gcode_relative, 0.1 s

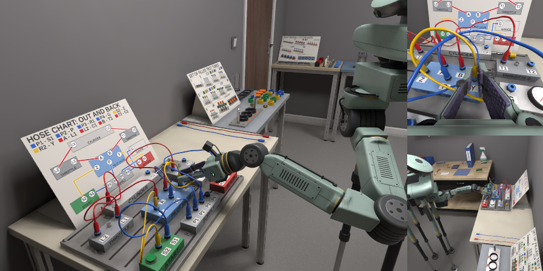R 810 88 85, 85 -28 -44, -31 -95 0, 11. Base. Camera 743 890 579, 0 -92 -40, -100 1 -3

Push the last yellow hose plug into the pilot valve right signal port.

G91 G1 X-0.3 Y-0.1 Z-1.3 A-0.2 B-0.5 C-0.1 S0.0
